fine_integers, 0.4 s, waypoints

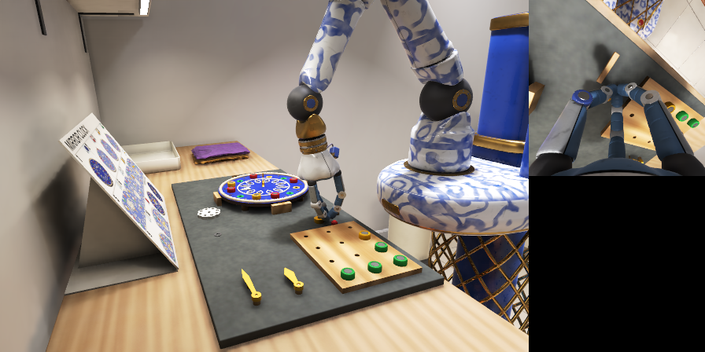R 378 11 859, -18 8 -98, -9 99 10, 0, tips 0 -7 147, 7 4 147, -7 4 147. Base. Camera 741 656 1176, -30 -91 -29, -94 33 -4
37822,1082,85856,1456,-29608,-1365,0,0,-683,14685,653,409,14708,-650,402,14706,0,0,0

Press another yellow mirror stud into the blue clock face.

40074,3,86676,1461,-29613,-1364,0,0,224,14244,-447,-287,14059,453,-242,14057,-10,-23,-1
